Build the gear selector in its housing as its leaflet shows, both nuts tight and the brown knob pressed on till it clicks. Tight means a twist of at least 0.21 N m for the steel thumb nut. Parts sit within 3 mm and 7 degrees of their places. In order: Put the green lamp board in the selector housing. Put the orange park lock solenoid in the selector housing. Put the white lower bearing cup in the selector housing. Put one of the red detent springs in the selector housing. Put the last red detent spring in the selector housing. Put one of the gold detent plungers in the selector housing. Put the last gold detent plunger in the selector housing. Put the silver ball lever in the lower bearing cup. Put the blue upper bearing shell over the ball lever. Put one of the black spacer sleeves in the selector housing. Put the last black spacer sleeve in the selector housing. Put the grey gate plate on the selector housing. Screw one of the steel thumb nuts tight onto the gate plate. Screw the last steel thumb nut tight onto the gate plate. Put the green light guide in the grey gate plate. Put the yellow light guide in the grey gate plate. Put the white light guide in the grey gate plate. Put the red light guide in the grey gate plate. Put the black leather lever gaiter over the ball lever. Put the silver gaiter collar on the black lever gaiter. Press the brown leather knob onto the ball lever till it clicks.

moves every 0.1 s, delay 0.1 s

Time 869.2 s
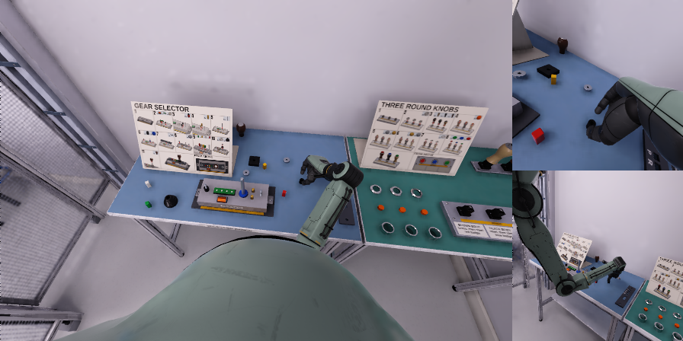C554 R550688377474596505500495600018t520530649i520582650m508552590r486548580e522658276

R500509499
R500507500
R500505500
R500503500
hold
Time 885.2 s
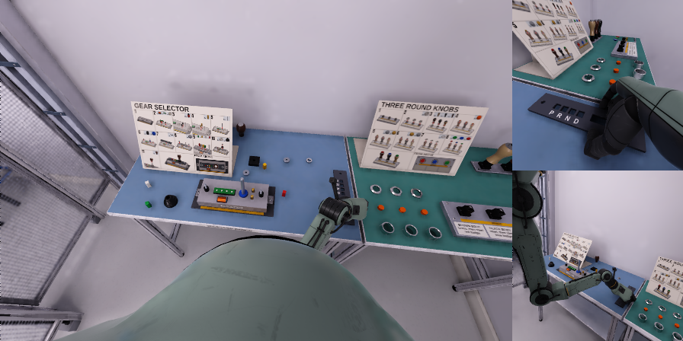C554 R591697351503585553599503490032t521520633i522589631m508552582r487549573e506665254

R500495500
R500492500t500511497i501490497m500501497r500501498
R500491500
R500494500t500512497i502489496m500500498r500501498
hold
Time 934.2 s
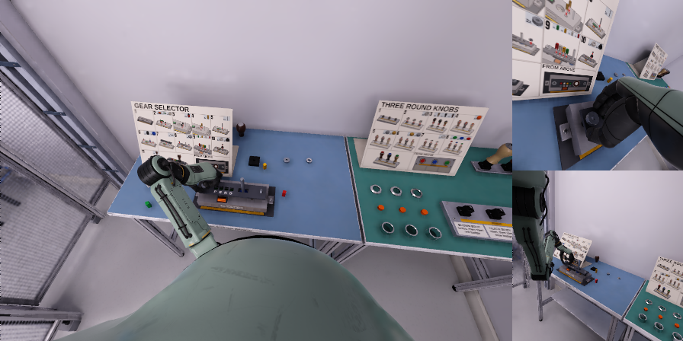C554 R450677359500600501579500561042t519527648i531591649m508585650r486548578e476657276

Ri500495500r500500501
Ri500499500
Rt500499500i500499500m500499500
Rt501508499i500496500m500495499r500500498
Rt501516497i499492499m500492498r500500496
Rt501517496i499492498m500493497
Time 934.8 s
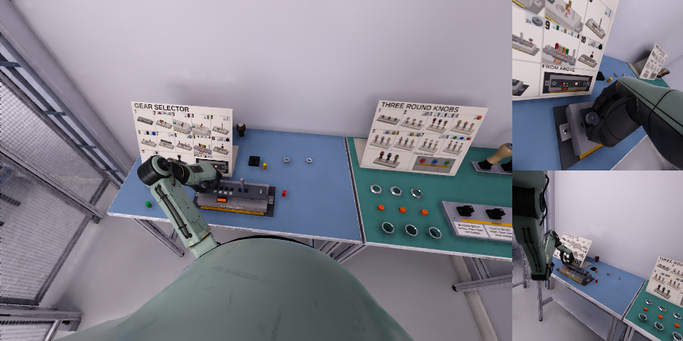C554 R450677359500600501579500561033t520531648i531584650m508582649r486548579e476657276

Rt499494501i500502500m500504501r500500502
R501500501t500490502i501505501
Rt500489502i501505501
Rt500492501i501501500
R500501500500499500500
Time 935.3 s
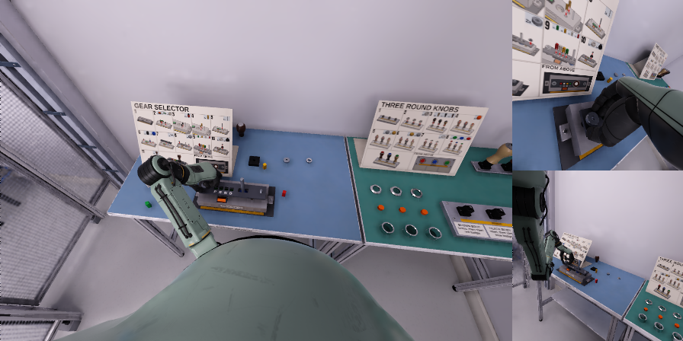C554 R449677360500600501579500561037t520528649i531584650m508584650r486548579e476657276

R500501502500492500500
R500501504500485500500t500501500
R500501503500483500500t500503500
R500501501500483500500t500504499m500501500
R500501501500483500500t500505499i499500500
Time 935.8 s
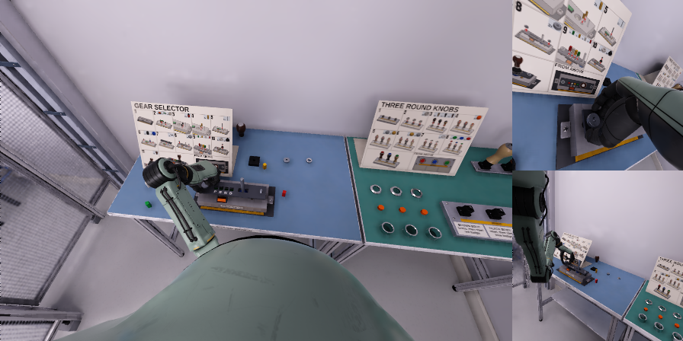C554 R449677361500600500566500575041t519524649i531584650m508583650r486548580e479659274

R500500501500483500500t500505499m501502500
R500500502500482500500t500505500i499500501
R500500502500482501500
R500500501501483501500t501504500m500500501
R500500501501483500500i501500500
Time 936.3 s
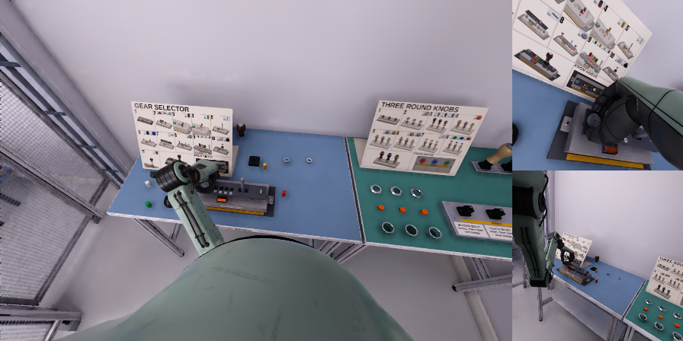C554 R449677361500600500538500593038t519527649i530584650m509585649r486548580e484661270

R500500501500483500500t501504499
R499500501500483500500
R500500501500483501500t500501500m499500500
R500500501500483501500t499500500
R500500502500483500500
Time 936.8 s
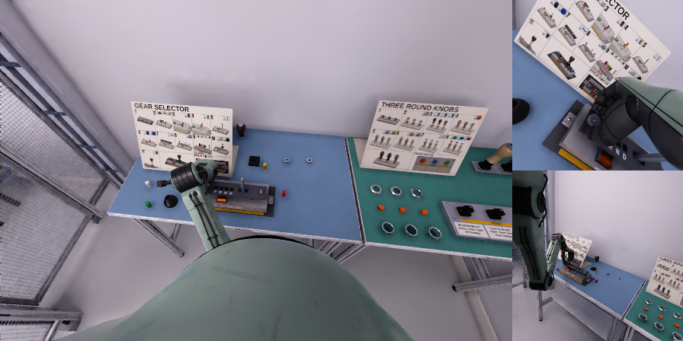C554 R449676362500600500502500600036t521530649i531584650m508584650r486548580e488662267

R500500502500484500500t498500500
R500500501500490500500t498500500
Rm501500500
hold
hold
Rt500501500i500495500m500496500
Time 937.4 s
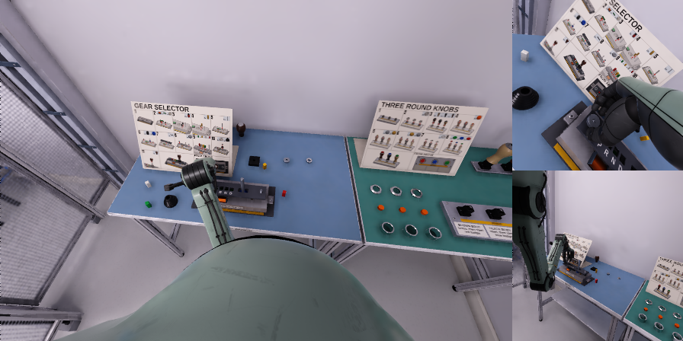C554 R449676362501600500483500599037t519528649i531584650m508584650r486548580e490663266

Ri500493500m500494500
Ri500493500m500494500
Ri500493500m500494500
Ri500493500m500494500
Ri500493500m500494500
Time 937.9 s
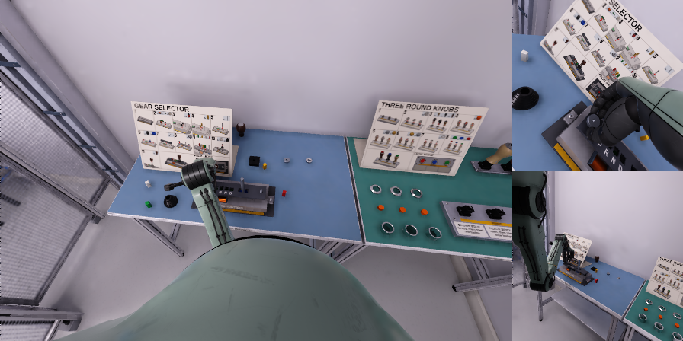C554 R449676362500600500483500599029t519528649i531575651m508576650r486548580e490663266

R500501500500505500500i499493500m500494500
R500501500500513500500i499498499m500494499
R500501500500519500500m500494500
R500501500500521500500t501504500i500497499m500499500
R500501500500521500500t503515498i499491498m499496498r500500499
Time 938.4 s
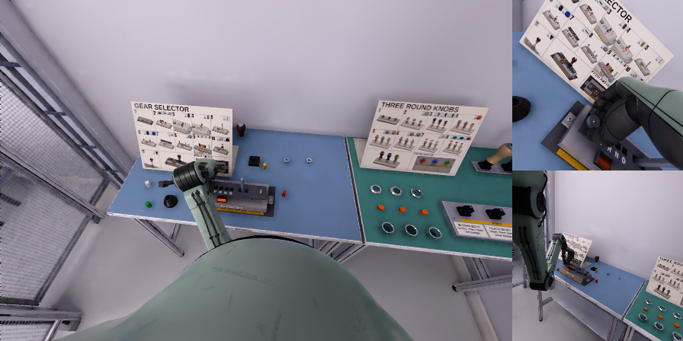C554 R449676362500600500504500600024t518527649i531571650m509569651r486548580e489662267

R500501500500521500500t504525494i498486496m499491495r500500496
R500501500500520500500t505533490i497483494m499486493
R500501500500521500500m499486493r500500496
R500500500500516499500t509532490i496483494m499484492r500500497
R499500500499508499500t511532490r500500497
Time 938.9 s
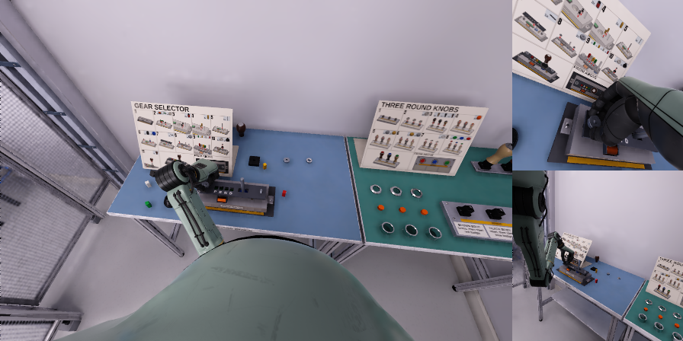C554 R449676362500600501542499591018t513531648i532567650m508569650r486548575e484661270

R500500500499502500500t513532490r500501497
hold
Rt514532490r500501497
R499501500500508500500
R499501500500521500500t515533490m497483492r500501497
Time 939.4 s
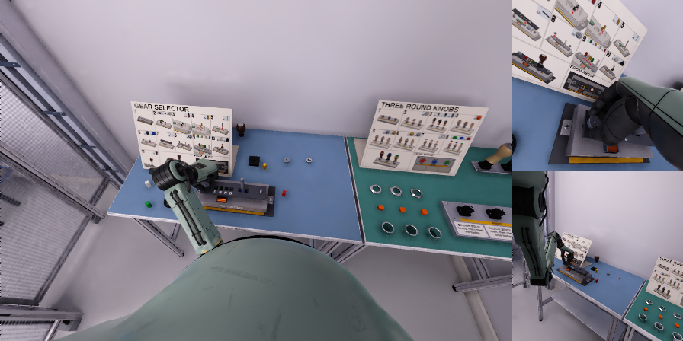C554 R449676362500600500546500589019t513531648i532567651m510569650r486550571e482660271

R499501500499522500500
R498501501499512500500
Rt519532490i495483493m500486493r500501499
hold
Rt521532490i495483493r500501499
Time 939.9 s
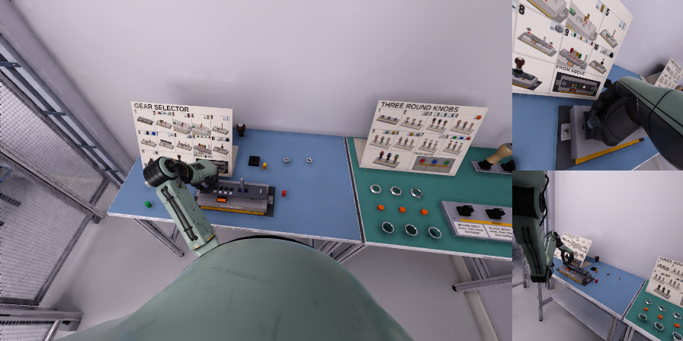C554 R449676362500600501565500576017t510532648i532567651m508567650r486551568e478659275

hold
Rt522533489m498485492
R499500500500500500500
hold
hold
Rt522533489i496481492m499486493
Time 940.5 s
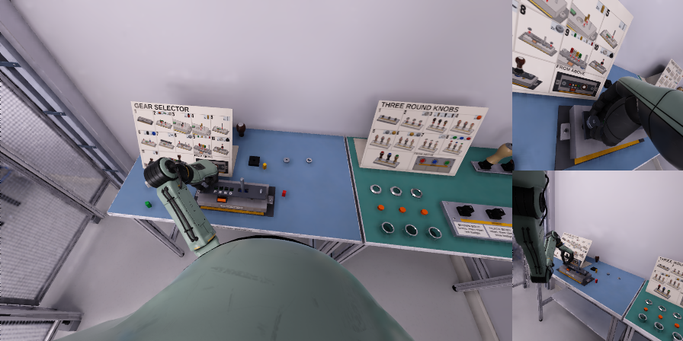C554 R449676362500600501564499577017t512531648i531568651m508567650r486552567e479659274

R500500500500500500500
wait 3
Rt513523494i498486494m499491495
Rt505507499i499496499m500497499
Rt500499500i500501500m500501500
hold
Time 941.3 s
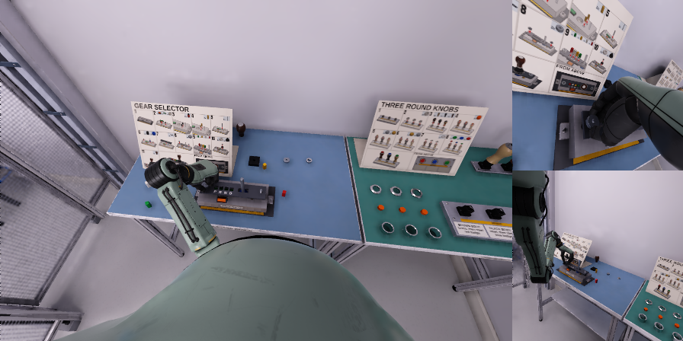C554 R450676362500600501564499577018t514531649i532569651m509566649r486552567e479659274

Rt501499500i499501500m500501500
Ri499501500
Rt502497500i499504500m500503500
Rt504496500i500509499m500510499r500498504
Rt506494500i499511498m499515499r500497507
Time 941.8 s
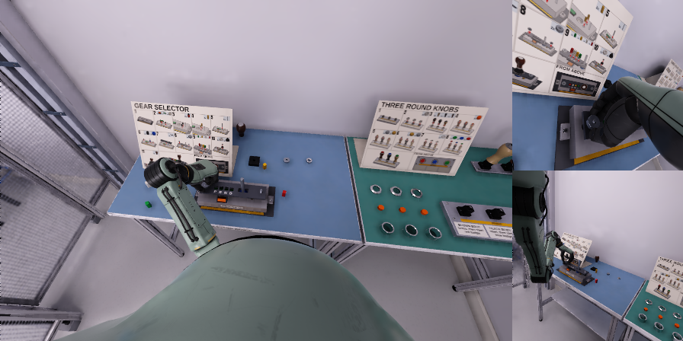C554 R450676362500600501564499577024t513528649i530572651m509569650r486552567e479659274

Rt505496500i500513499m499514500r500497508
Rt503500500i501507500m500507501r500499507
R500500500t501503500i501502500r500500505
Rt500504500r500500504
Rt500503500
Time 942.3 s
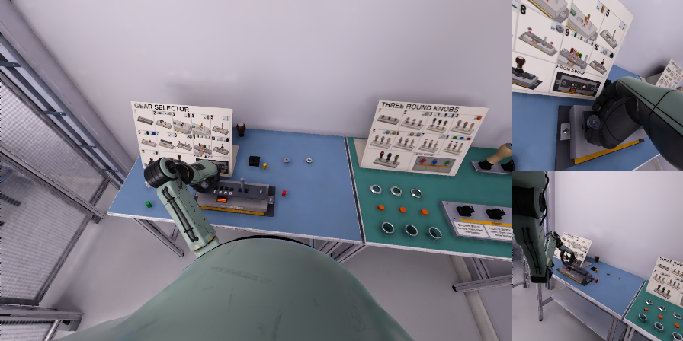C554 R450676362500600501564499577043t519523649i530586650m508585650r486548577e479659274

Rt500503500
hold
hold
R499500501499495500500
R497500502499488500500t500502500
R498500501500485500500
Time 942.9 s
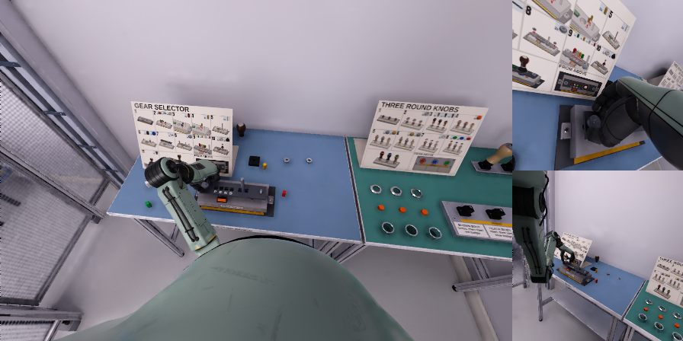C554 R449676362500600500562500579038t519527649i531585650m509584650r486548580e479659274

R499500500500484501500t501502500
R500500500500484501500
R500500500500484500500
R500501499500484500500
R500500500500484501500t499501500
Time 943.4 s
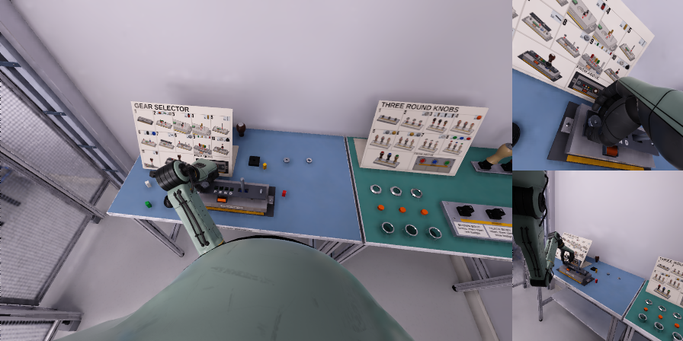C554 R448676362500600499533500595037t520528649i531585650m509584650r486548580e484661270

R500500500500485501500
R500500500500485500500
R500500500500484500500
R500500500500484501500
R500500499500484501500
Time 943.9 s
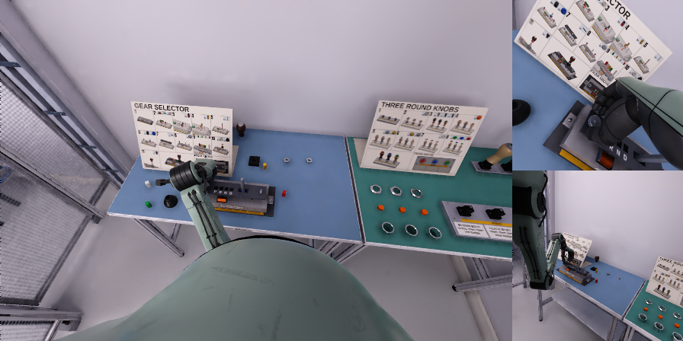C554 R448676362500600499503501600037t520528649i531585650m509584650r486548580e488662267

R500500500500486500500t499500499
R500500500500491500500
hold
hold
hold
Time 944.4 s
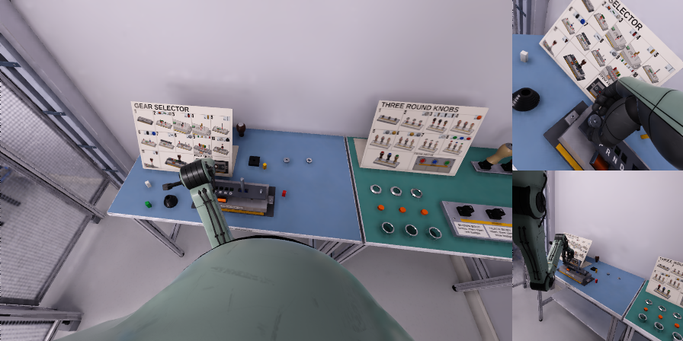C554 R448676362500600499485501599037t519528648i531585650m509584650r486548580e490663267

Rt500502501i500498501m500496500
Rt500503501i500496501m500495500
Rt500504500i500495500m500495500
Rt500499500i500499500m500495500
Ri500499499m500495500
Rm500495500
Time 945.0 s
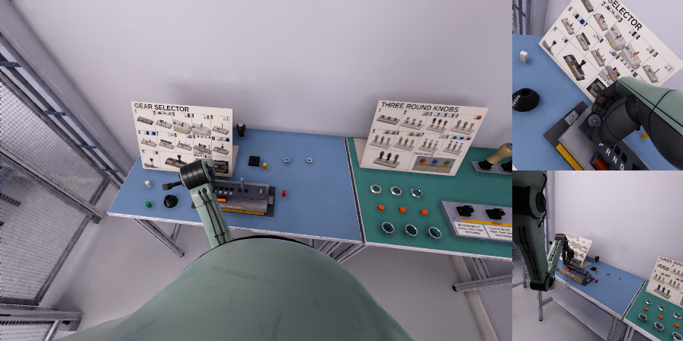C554 R448676362500600499485501599032t519529649i531581650m509578650r486548580e490663267

Rm500495500
Rm500495500
Rm500494500
Rt501508499i500498500m499497499
Rt502519496i499492498m499493496r500501497
Rt503529492i498487497m499488494r500500496
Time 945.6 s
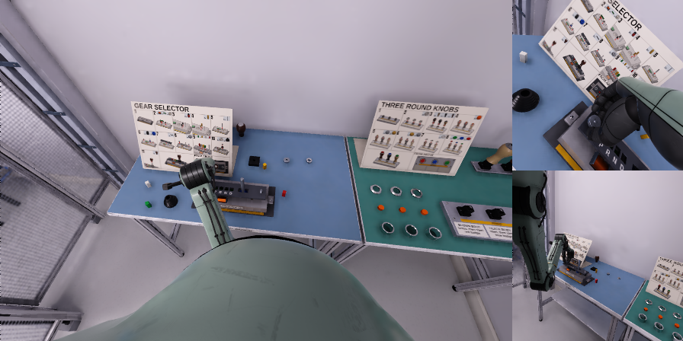C554 R448676362500600499485501599028t519529649i531581650m508572651r486548580e490662267

Rt503529491i498488497m499487493
Rt503529491i499492498m499484493r500500497
R499500502500506500500t502528491i499492498r500500497
R499500502500517500500r500500497
R499500501500525500500r500501497
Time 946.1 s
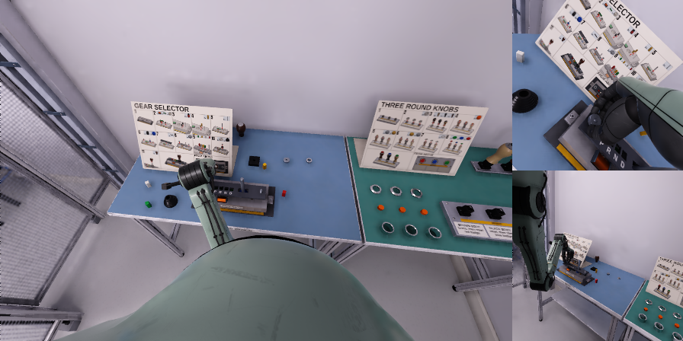C554 R448677362500600499492501600021t519532648i530573648m508571650r486549574e489663267

R499500501500527500500r500501497
R499500501500528500500
R499500501500528499500t508528491r500501497
R499500501500521499500
R499500501500511500500t513528491m499483492r500501498
